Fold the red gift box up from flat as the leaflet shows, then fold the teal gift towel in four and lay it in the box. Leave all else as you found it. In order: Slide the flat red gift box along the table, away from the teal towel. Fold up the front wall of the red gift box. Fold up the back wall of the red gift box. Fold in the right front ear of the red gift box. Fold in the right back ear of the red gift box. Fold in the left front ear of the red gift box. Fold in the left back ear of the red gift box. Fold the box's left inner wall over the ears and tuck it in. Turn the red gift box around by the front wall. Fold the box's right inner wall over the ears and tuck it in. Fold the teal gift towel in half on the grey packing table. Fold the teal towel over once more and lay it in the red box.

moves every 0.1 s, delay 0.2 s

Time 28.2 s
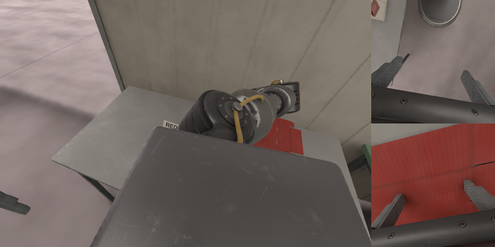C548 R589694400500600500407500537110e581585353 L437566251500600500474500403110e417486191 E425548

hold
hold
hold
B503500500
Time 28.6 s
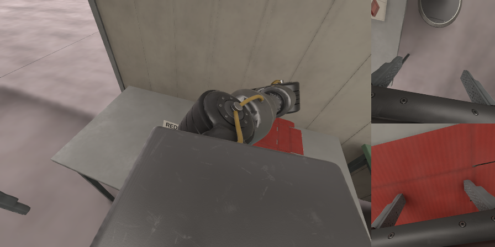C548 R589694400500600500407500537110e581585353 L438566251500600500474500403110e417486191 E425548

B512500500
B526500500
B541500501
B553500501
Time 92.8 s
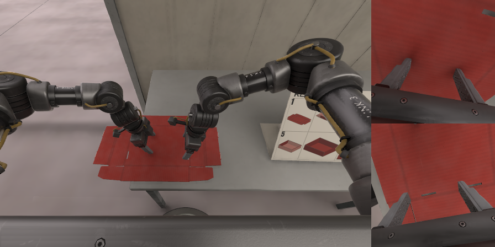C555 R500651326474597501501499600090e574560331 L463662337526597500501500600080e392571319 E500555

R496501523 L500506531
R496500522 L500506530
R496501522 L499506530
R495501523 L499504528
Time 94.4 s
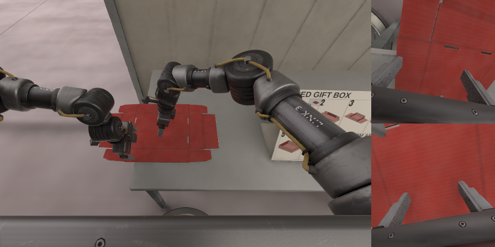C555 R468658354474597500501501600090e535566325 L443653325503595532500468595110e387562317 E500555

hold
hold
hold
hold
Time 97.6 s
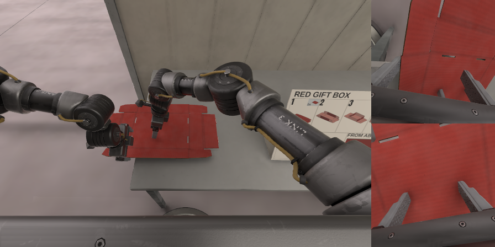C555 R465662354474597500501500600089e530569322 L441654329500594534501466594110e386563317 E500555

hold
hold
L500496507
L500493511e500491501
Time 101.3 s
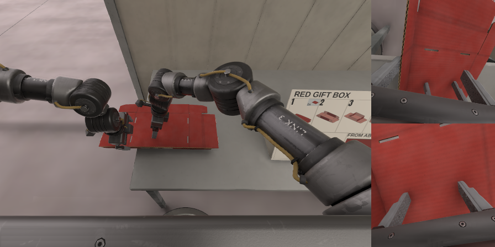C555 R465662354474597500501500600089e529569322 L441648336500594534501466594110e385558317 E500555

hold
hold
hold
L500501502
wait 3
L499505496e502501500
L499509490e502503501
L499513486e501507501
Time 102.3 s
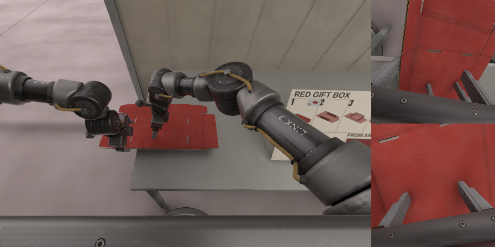C555 R465662354474597500501500600089e530569322 L441649336500594534501466594110e386558317 E500555

L500513488e502512499
L500509492e500508500
hold
hold
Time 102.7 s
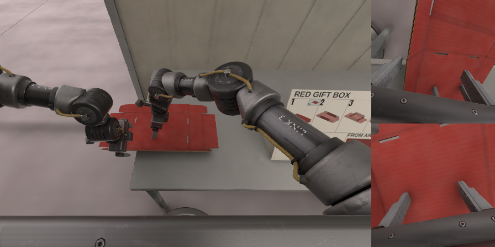C555 R465662354474597500501500600089e530569322 L441653332500594534501466594110e386560317 E500555

hold
R500508498500499500491 L500495506
R500508498500499500481 L500490512
L500487517
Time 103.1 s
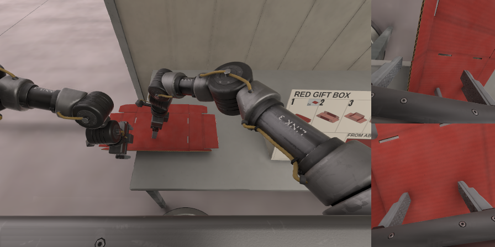C555 R465662354474597500501500600089e529569322 L441653331500594534501466594110e386561317 E500555

R500508498500499500471 L500488518
L500489519
R500508501500500500487 L500491520
L500495520
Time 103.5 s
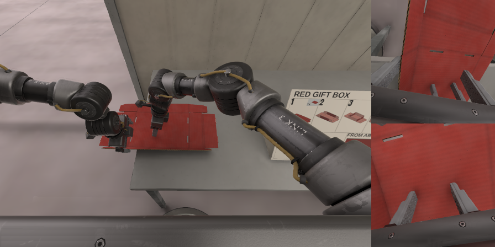C555 R465662354474597500501500600062e530570323 L441648338500594534501466594110e386557317 E500555

L500498521
L499502520
L499505520
L499508518
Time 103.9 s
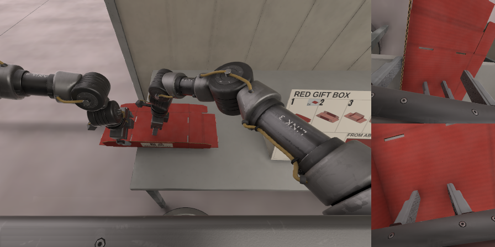C555 R465662354474596500501500600052e530570323 L441646344500594534501466594110e386556317 E500555

L499510517
L500511514
L500512513
L500512510
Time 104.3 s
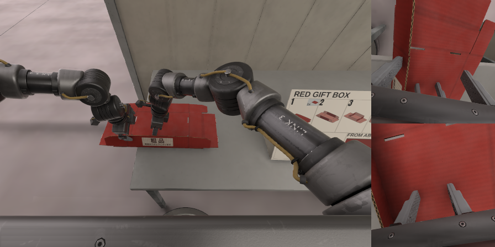C555 R465662354474596500501500600052e530570323 L441648349501594533501467594110e386557318 E500555

L500511509
L499510506
L499510506
L499510505
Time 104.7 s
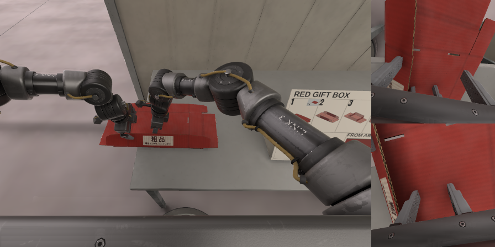C555 R465662354474596500501500600052e530570323 L441651352500594533501467594110e387559318 E500555

hold
hold
R500508501500500499500
hold
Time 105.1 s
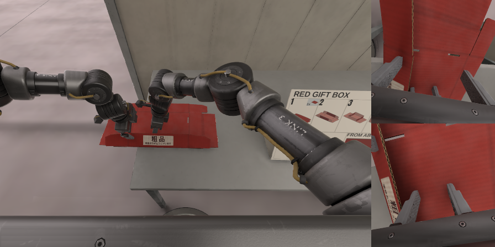C555 R465662354473596500501500600051e530570323 L441652353501595532501468595110e387559318 E500555

hold
hold
hold
hold
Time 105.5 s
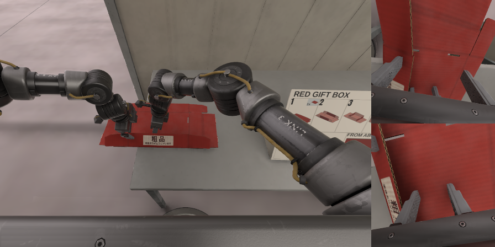C555 R465662354474597500501500600051e529570323 L441652353500595533501467595110e387560318 E500555

L499501499
L499496495
L499491490e497491499
L499490486
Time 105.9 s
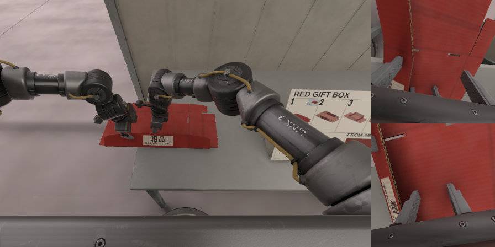C555 R465662354474597500501500600051e529570323 L441651351500594533501467594110e387559318 E500555

L499491483
L500494482
L499498481
L499501482
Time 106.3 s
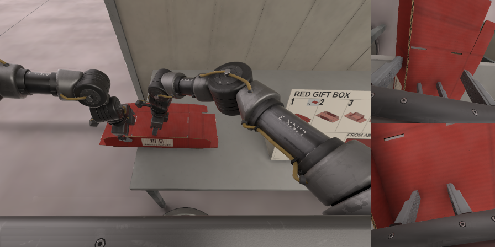C555 R465662354474597500501500600051e529569323 L441647345500594534501466594110e386556317 E500555

L499505483
L500508485
L500509487
L500507491
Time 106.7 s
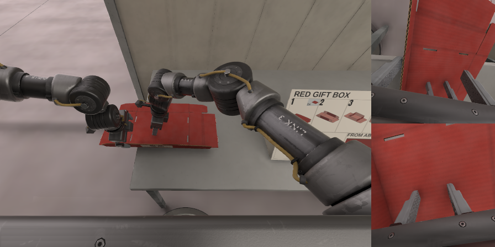C555 R465662354474597500501500600051e529569322 L441648338500594534501466594110e385557317 E500555

L500504495
hold
hold
hold
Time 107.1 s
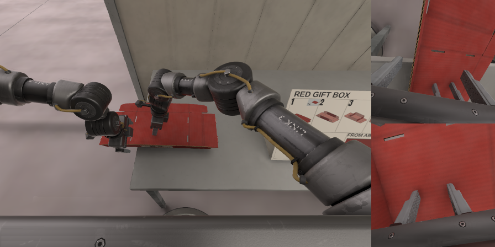C555 R465662354474597500501500600051e529569322 L441649335500594534501466594110e386558317 E500555

R500508501500500500491 L500497510
R500508501500500500484 L501493518
L501491524
R500508500500500500490 L501493522
L500497523e502492502
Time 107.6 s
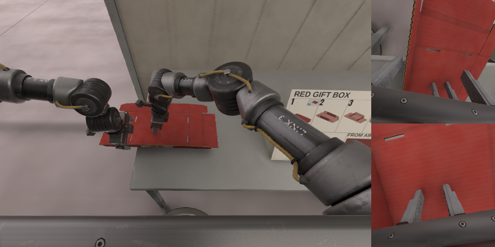C555 R465662354474597500501500600037e529569322 L441647340500594534501466594110e386557317 E500555

R500508500500500500491 L500501524e503495502
L500505524e502501502
L500509522
L500512519
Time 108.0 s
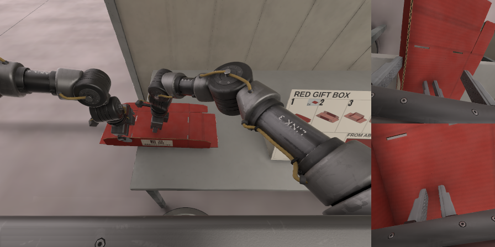C555 R465662354474597500501500600021e529570323 L442647348500594534501466594110e387555318 E500555

L500514517
L499515513
L499515511
L499516509
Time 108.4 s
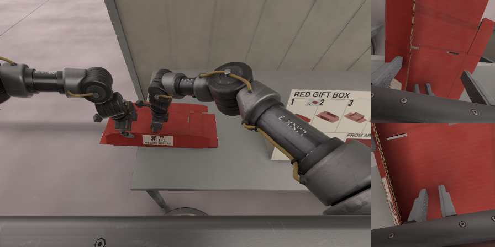C555 R465662354474597500501500600021e530570323 L442650354500594533501467594110e388558319 E500555

L499518509
L499520508
L499522508
L499523507
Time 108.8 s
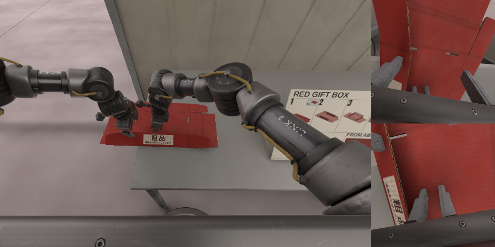C555 R465662355474596501501499600020e529570323 L442652356501595531501469595110e388560320 E500555

L499524506
hold
hold
hold
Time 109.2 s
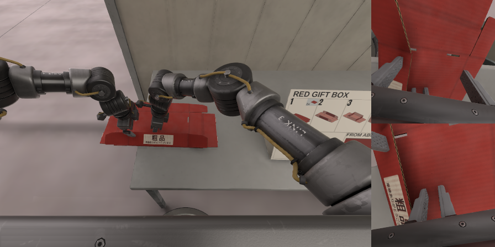C555 R464662355474596501501499600020e529570324 L442653357501595530501470595108e389560320 E500555

L499519504
hold
hold
hold
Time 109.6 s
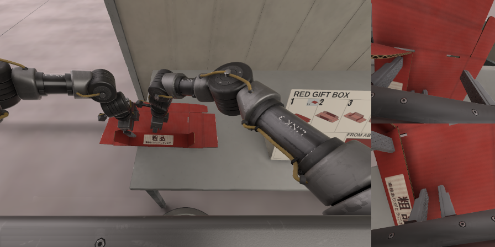C555 R465662354474596500501500600020e529570323 L442655357500595531501469595108e389561320 E500555

hold
L499507501
L499500499
L499493496
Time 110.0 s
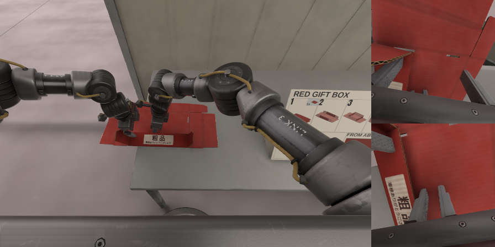C555 R465662354474596500501500600020e529570323 L442655357500595531501469595108e389561320 E500555

L499487491
L499484487e495487498
L499485483e497486498
L499488480
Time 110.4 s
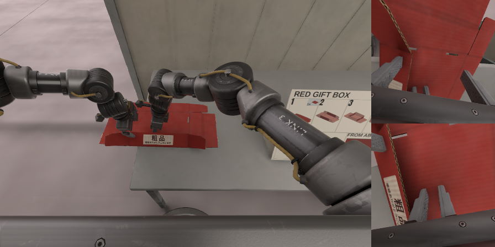C555 R465662354474597500501500600020e530570323 L442650353500594534501466594110e388558318 E500555

L499491478
L499496477
L499501479
L500505483
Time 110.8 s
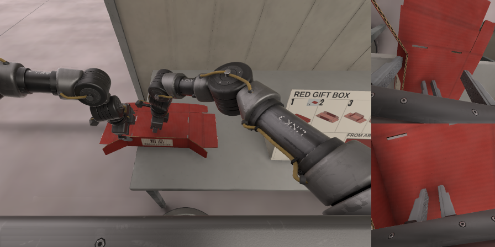C555 R465662354474597500501500600020e530570323 L442646345500594534501466594110e386555318 E500555

L500507487
L500506493
hold
hold
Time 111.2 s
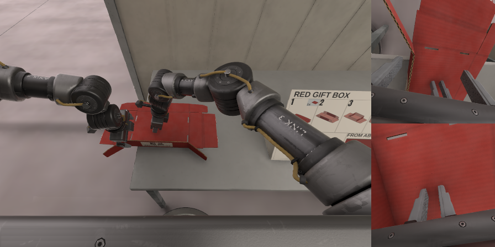C555 R465662354474597500501500600020e530570322 L442647339500594534501466594110e386557317 E500555

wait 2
R500508501500500500517 L500491499
R500508501500500500535 L500481497
L500473496e503470502
R500508501500500500540 L499475497499500500500e506466503
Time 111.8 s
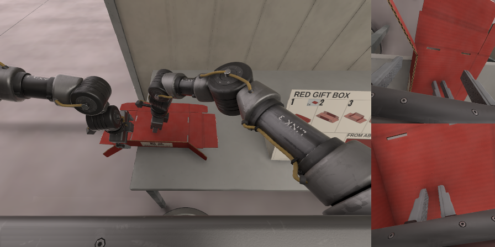C555 R465662354474597500501500600027e530570322 L442644338500594535501465594110e386554317 E500555

R500508498500500500532 L499483507493500501500e504471501
R500508497500500500535 L499494518487500501500
L499500526483500500500
R500508497 L499502527482500500500
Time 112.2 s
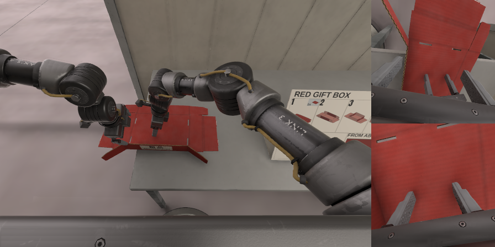C555 R465662354474596500501500600084e530569323 L441637340500596527501473596110e387544318 E500555

R500508489500499499500 L499502527482500500500
R500508479 L499502526482500500500
R500508472500498500500e511501504 L500506523483500500500
R500508470 L500511518483500500500
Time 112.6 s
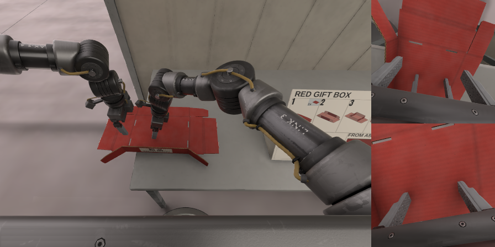C555 R465662351474597500501500600088e532569323 L441637350500600504501496600110e393543321 E500555

R500508471 L500515516483500500500
R500508471500499500500 L499516515482499500500e546510517
R500508471500498499500 L499516516482499500500e557512517
R500508470 L500515516484500501500e565517515
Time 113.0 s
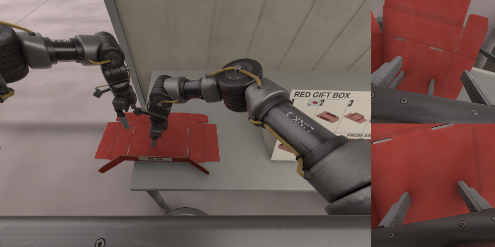C555 R465662342474596500500500600089e536569325 L441642356500598480501520598110e407547327 E500555

R501507470500498499500 L501515514490500500500e552520509
R501507472 L501516511
R500507480 L499517508
R499507489500499500500 L499518506
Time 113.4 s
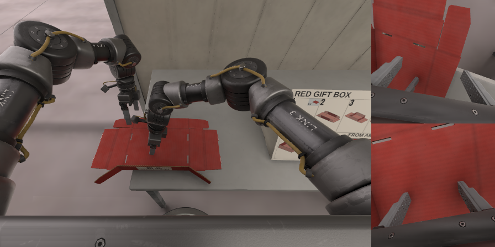C555 R464662332474597500498500600089e537569325 L441647360500594465501535594110e424552330 E500555

R500507496 L499512505
hold
L500501502
hold
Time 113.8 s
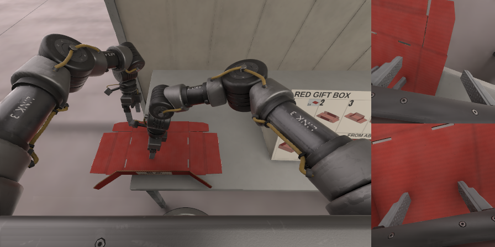C555 R465662329474597499497500600089e538570325 L441653363500594465501535594110e431558331 E500555

hold
R501500498500500499491 L500502495
R501494497500500499487 L500502491
R500493491 L500502488
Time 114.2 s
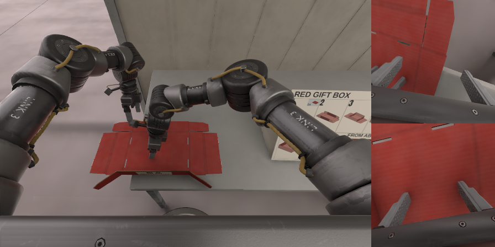C555 R465662329474596499497500600089e538570325 L441653363500594466501534594110e431559331 E500555

R499495484500499500486 L500500487
R500500479 L501500486
R500501480 L500501487
R500504487 L501507491
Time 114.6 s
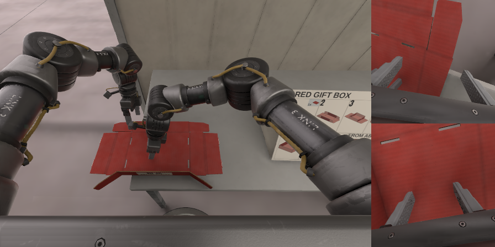C555 R465660324475597499497500600072e539569325 L441653357500594466501534594110e423557330 E500555

R500507494 L500512496
R500509499 L500515499
R500509500 L500516500
Re499502499 L500516499
